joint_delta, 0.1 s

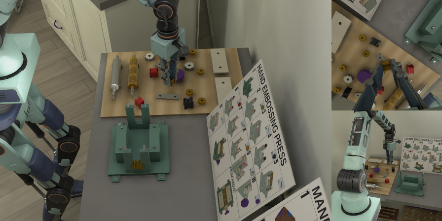R joints -4 37 -11 90 8 53 30, 574 -39 139, 1 0 -100, -65 -76 -1, 21. Torso joints 419. Base. Camera 575 -965 1046, -1 65 -76, 100 -2 -3

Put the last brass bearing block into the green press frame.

R552441522559471501348488 B500500500
